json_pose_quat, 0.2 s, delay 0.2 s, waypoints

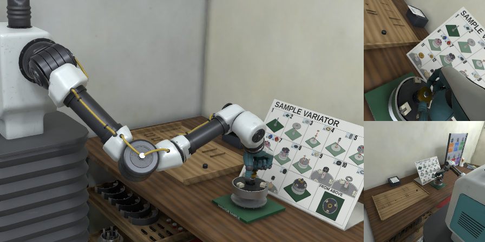R 524 -438 99, 2 1 -100, 88 47 2, 15, tips 16 25 106, 17 68 108, 7 44 67, -10 41 60, -21 40 54. Base. Camera -521 -1460 761, 57 76 -32, 81 -59 4
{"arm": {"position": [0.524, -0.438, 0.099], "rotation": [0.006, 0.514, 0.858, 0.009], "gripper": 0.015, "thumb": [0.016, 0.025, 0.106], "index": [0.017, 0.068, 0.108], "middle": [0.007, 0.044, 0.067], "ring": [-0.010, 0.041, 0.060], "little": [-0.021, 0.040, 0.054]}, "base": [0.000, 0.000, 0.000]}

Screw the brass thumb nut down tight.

{"arm": {"position": [0.523, -0.439, 0.100], "rotation": [0.009, 0.793, 0.609, 0.010], "gripper": 0.001, "thumb": [0.017, 0.034, 0.103], "index": [0.018, 0.058, 0.104], "middle": [0.007, 0.044, 0.064], "ring": [-0.010, 0.042, 0.057], "little": [-0.021, 0.041, 0.052]}, "base": [0.000, 0.000, -0.001]}
